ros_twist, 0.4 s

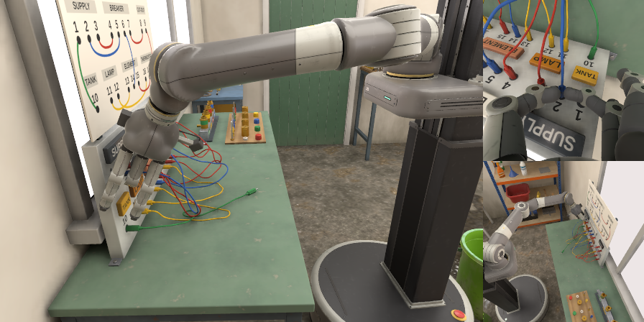R 824 287 179, 50 -33 -80, 8 94 -34, 4, tips 0 -17 158, 30 95 176, 0 11 161, -30 94 176. Camera 623 925 479, -5 -91 -41, -100 8 -4

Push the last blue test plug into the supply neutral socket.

twist: {linear: {x: 0.006, y: -0.001, z: 0.001}, angular: {x: 0.00, y: 0.00, z: 0.00}}
gripper: {position: 0.000}
thumb: {thumb_x: 0.000, thumb_y: -0.026, thumb_z: 0.018}
index: {index_x: 0.000, index_y: 0.000, index_z: 0.000}
middle: {middle_x: 0.000, middle_y: 0.041, middle_z: 0.034}
ring: {ring_x: 0.000, ring_y: 0.000, ring_z: 0.000}
